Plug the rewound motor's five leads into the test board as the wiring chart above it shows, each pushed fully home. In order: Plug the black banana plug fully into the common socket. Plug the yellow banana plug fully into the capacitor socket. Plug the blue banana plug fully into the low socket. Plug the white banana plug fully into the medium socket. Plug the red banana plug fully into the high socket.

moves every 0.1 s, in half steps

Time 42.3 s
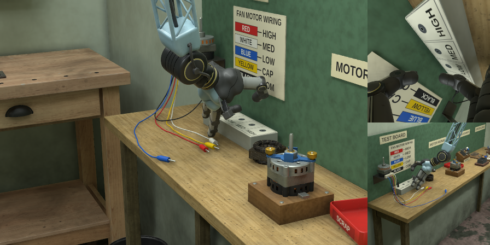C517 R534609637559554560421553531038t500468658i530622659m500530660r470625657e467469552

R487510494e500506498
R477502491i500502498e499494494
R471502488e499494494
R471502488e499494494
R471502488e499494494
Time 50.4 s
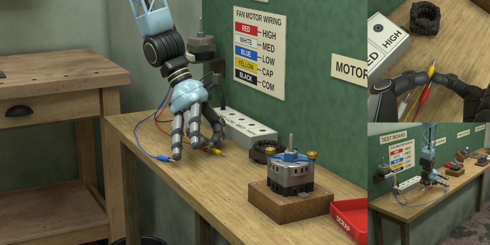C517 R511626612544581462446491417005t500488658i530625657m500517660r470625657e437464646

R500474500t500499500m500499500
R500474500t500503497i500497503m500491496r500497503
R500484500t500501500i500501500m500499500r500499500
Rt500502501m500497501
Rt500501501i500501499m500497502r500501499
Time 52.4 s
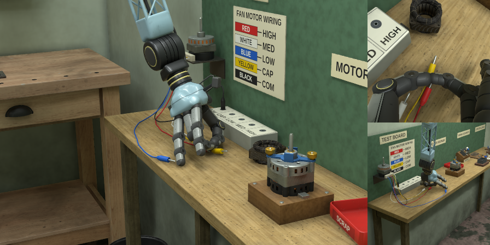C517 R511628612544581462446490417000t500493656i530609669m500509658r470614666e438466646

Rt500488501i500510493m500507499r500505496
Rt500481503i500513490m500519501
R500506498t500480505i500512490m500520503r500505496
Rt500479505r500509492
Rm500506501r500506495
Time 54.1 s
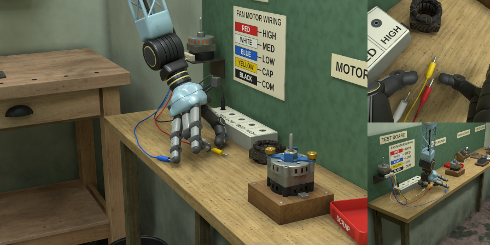C517 R510628613544581462446491417038t500468658i530622659m500529660r470625656e437465647

R480462515
R477458519i500503497
R477462519500500500500i500503497
R484470514
R491484507
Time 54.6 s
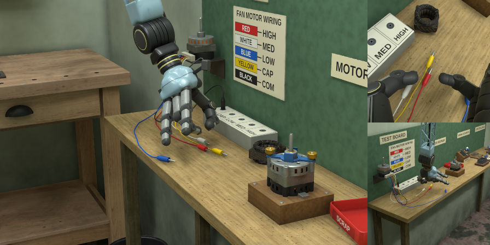C517 R505618617545581462446491416038t500468658i530621660m500529660r470625656e432455650

hold
Ri500503497
hold
R502502498t500502500i500504496m500498500
R507508495500502500500t500505500m500495500
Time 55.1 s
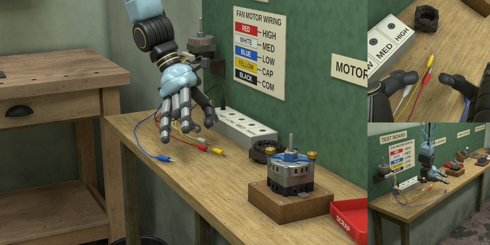C517 R505618617545581462446491417036t500469658i530620661m500528660r470625656e432455650

R512516489500504500500t500505500m500495500
R516524484500506500500t500504500m500495500
R521526483500506500500t500503500m500495500
R520530485500504500500t500503500m500495500
R518530484500504500500t500503500m500495500
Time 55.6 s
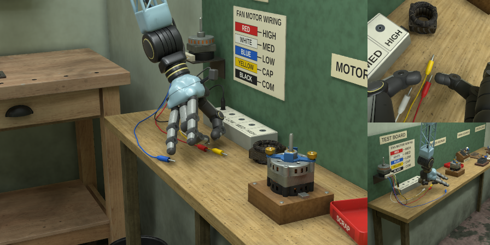C517 R510625613542581460442490419023t500474658i530620661m500521660r470625656e438461645

R516526486t500504500m500495500
R512522488t500504500m500495500
R509522491t500504500m500495500
R505520495t500504500m500495500
R503514496t500504499m500495500
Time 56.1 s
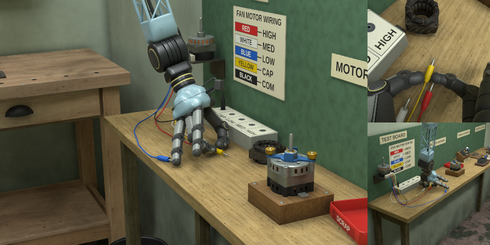C517 R512630611542581459441491420010t500480657i530620661m500513660r470625656e441467642

Rt500503501m500495500
Rt500500501m500499500
Rt500501500i500504497m500495497r500497503
R497506495i500502498r500494505
R498502498t500502500i500501499m500494497r500493506
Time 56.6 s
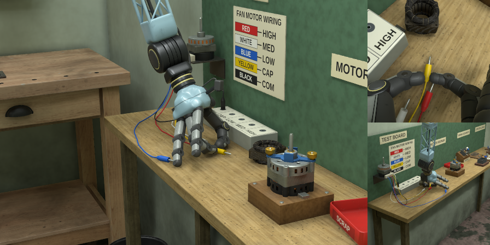C517 R512630611542581460441491420007t500481657i530621660m500511660r470623658e441467642

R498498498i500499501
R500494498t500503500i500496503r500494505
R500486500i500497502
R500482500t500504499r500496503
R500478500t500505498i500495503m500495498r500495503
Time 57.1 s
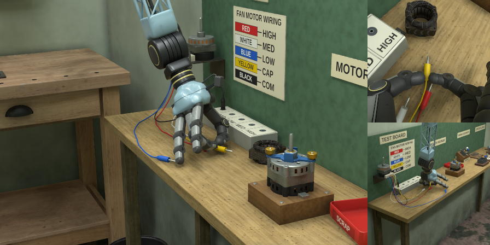C517 R512627610542581459441490420005t500481658i530618662m500509660r470616664e441465642

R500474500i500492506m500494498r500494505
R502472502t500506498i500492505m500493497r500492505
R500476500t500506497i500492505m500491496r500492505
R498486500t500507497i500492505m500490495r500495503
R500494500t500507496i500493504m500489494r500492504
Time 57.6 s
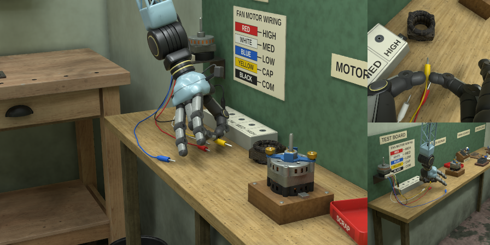C517 R512621611542581459441490420000t500484657i530606671m500506659r470607670e440459642

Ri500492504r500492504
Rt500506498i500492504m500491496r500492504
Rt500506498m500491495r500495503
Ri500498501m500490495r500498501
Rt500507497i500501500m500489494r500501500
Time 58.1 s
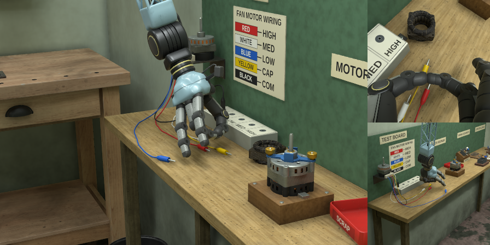C517 R512621611542581459441490420000t500486657i530597675m500504658r470598675e440459642

R497496504500498500500i500503499m500490494r500502499
R488484514500490500500t500499499i500510495m500501498r500510494e479484523
R481476524500482500500t500487501i500516490m500517501r500516490e462480541
R478480527500482500500t500482502i500516490m500523501r500523484e455488548
R483490522500486500500t500483503i500516489m500523502r500518487e460498543
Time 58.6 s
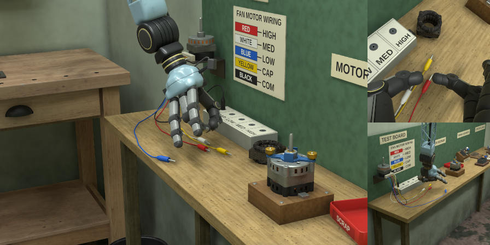C517 R509617616547581465451491413023t500474658i530615665m500521659r470618662e433456649

R492496511500492500500i500512491
Rt500495501
Rm500502500
Rt500500499m500499500
Rm500499500
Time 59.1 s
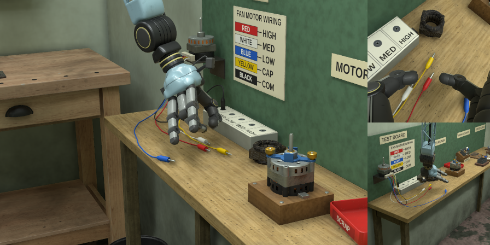C517 R508617617547581466453491412039t500467658i530624658m500530660r470624657e430456652

R500502500t500506499m500498500
R507510495m500495500
R513520492m500495500
R518530488500498500500t500503500m500495500
R518532486t500502500m500495500
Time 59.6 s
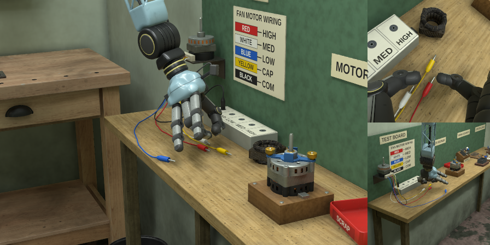C517 R511622615548581466453490412028t500473658i530624658m500524660r470624657e432461651

R518530486t500502500
R518528488t500503500
R516524490t500500499m500498499
R511520493t500499500m500499500
R507512495t500502500
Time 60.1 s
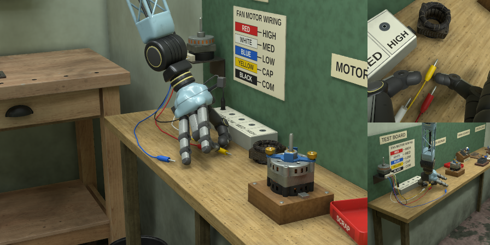C517 R515629612548581466454490412023t500474658i530624658m500521660r470624657e435468649

R505506497t500502499i500499500m500497499r500499501
Rt500501500i500500499m500501500r500500499
Rt500501500i500501499m500501500
Rr500501499
Rt500501500
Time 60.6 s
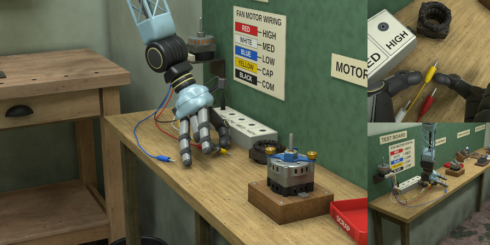C517 R515629612548581466454491412021t500476658i530625657m500521660r470625656e435469649

R500502500t500502500m500498500
R500508498t500505500m500496501
R500510498t500505500m500496500
Rm500495500
Rt500503501m500495500
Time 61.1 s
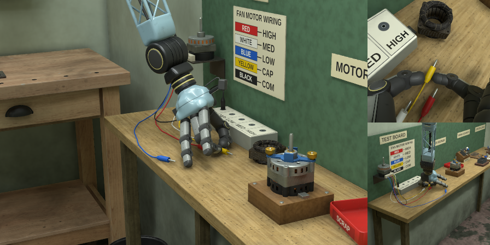C517 R516630612548581467454491412012t500481657i530625657m500516660r470625657e435470649

Rm500495500
Rt500499501m500501500
R499508496t500501499i500498502m500495497r500498502
Ri500496504r500495504
R499504496t500502500r500494505
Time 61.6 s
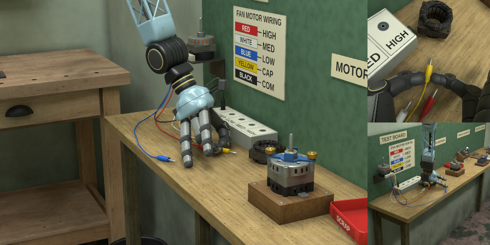C517 R516630612548581466454491412007t500482656i530622659m500512659r470623658e435470649

R499500496m500497499r500494505
R498496498i500498501
R500490500t500502500r500495504
R502486500t500503499i500498501m500497499r500495504
R502482500t500503499i500495504m500496500r500495504
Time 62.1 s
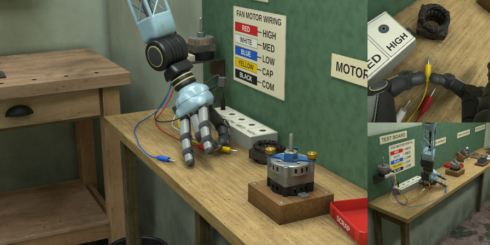C517 R515628611548581466454490412005t500483657i530619662m500511659r470617663e435468649

R500476500t500504499i500493505m500495499r500493505
R500472500t500504498i500492506m500494498r500492505
R500472500t500506497i500492505m500493496r500492505
R500478500i500492505m500492496r500492505
R500488500t500507497i500492505m500491496r500492505
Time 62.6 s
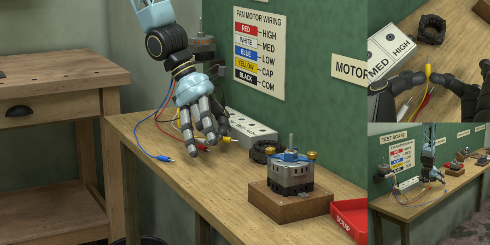C517 R516621612548581466454491412005t500483658i530607670m500511660r470606671e434462649

Ri500492505r500492505
Ri500492504r500492504
Ri500493504m500490495
hold
R500498502502502500500i500496502r500497501
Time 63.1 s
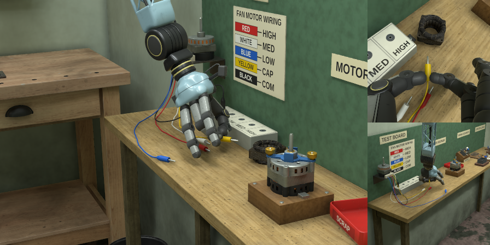C517 R515621612548581466453491412004t500484658i530597676m500511661r470597675e434462649

R503492510508506501500e510482485
R505484519516510502500e515468476
R507480525526516502500e519458468
R504480529532518504500e532448446
R504480529532520504500t500507496m500489494e542450429
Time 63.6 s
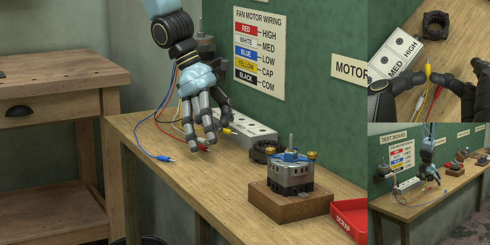C517 R516617618542588477442507418004t500484658i530595676m500511661r470595676e439453641

R508478531534520505500t500508495m500487492
R507476533533522507500t500510494m500485491
R505476535533522507500t500511493m500483489e529462435
R503480537531520506500t500512492m500481488e538464416
R508478531533520507500t500513492m500480487e542468401
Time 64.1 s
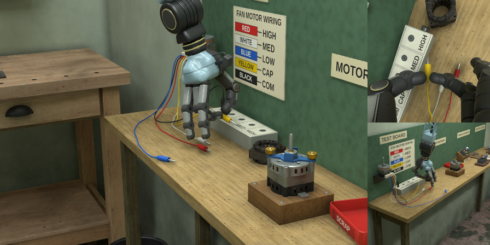C517 R517612628535594497427525437004t500484658i530595676m500511661r470595676e448442623

R508480531533520507500t500514491m500479486e541476397
R507478535533520507500e539480390
R505480537533520509500e540494388
R507482535533522509500
R509484534533522509500
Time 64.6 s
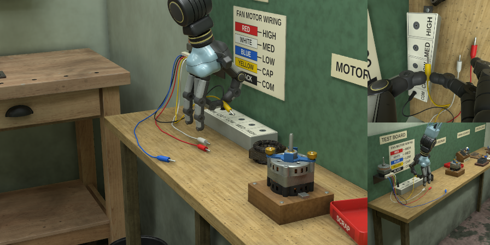C517 R519607637530594518414535462004t500484658i530595676m500511661r470595676e458438596

R509486534533520509500
R507488533533520509500
R506488531533520511500
R508490527533520511500
R506492529533520511500
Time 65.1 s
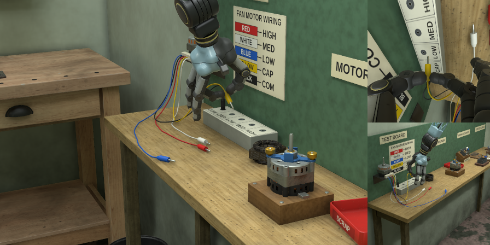C517 R521604646527588539406533490004t500484658i530595676m500511661r470595676e464446569

R506494527533522511500
R509496523533522511500
R507500523533520511500
R507502523533520513500
R505502521533520513500
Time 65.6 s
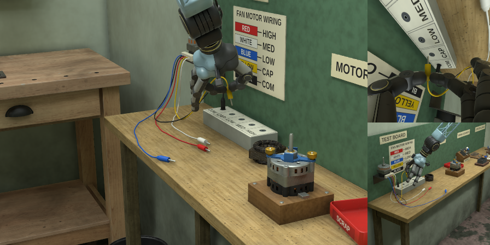C517 R523603654528577557404521518004t500484658i530595676m500511661r470595676e466467542

R504504517533520513500
R504506515531520512500
R506508513531520512500
R504510513533520513500
R503512508531518512500
